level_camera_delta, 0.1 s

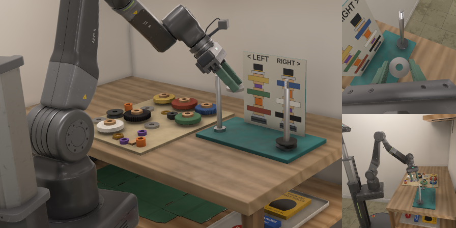R 149 427 1488, 62 77 -15, -25 1 -97, 46. Base. Camera 617, -2 32 95, 100 6 0

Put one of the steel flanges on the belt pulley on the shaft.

R544478483499504499491 B500500500
